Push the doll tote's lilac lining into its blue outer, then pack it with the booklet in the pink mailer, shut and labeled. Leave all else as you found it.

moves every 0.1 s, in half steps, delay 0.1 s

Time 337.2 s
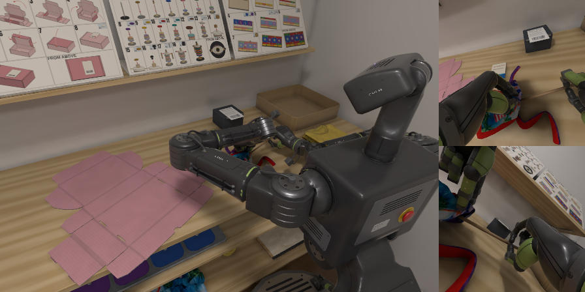C535 R557667504457563564454423545000t520536607i521552608m507545563r490542556l478541551e664640474 L533665479521594526578500437000t516459624i524449625m506450624r490457556l478458551e479616408

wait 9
R503498500500500497500
R507500505500500494500
R509504511501502492500
R512506514501502489500
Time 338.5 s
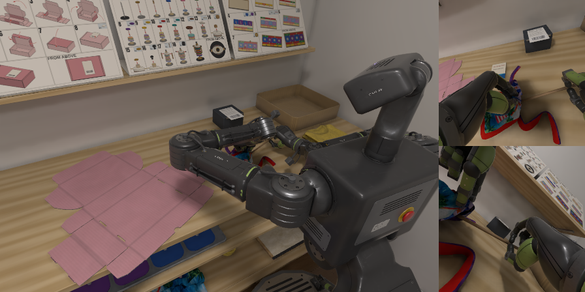C535 R559668505460565565452425545000t520536607i521552608m507545563r490542556l478541551e665640474 L533665479521594527578500437000t516459624i524449625m506450624r490457556l478458551e479616408

R514504514503502487500
R517500514504502489500
R520494515504502489500
R522488513504502492500
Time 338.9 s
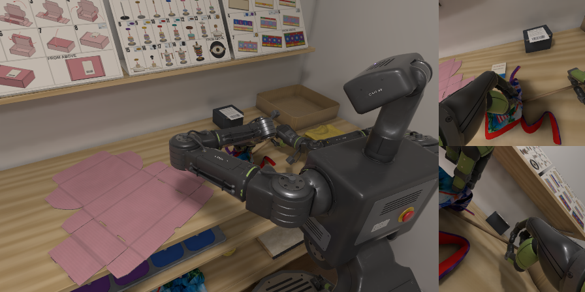C535 R562669508466567567446429544000t520536607i521552608m507545563r490542556l478542551e666637474 L533665479521594526578500438000t516459624i524449625m506450624r490457556l478458551e479616408

R520486512504502492500e513478503
R522486513504502492500
R522484513505502493500
R523484512505502493500
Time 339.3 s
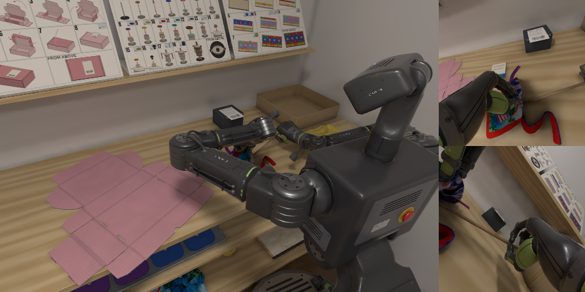C535 R567667512472567569442431543000t520536607i521552608m507545563r490542556l478541551e670633474 L533665479521594526578500437000t516459624i524449625m506450624r490457556l478458551e479616408

R523486512504504492500
R522486513502504493500
R524488516503502495500
R527490517503502495500
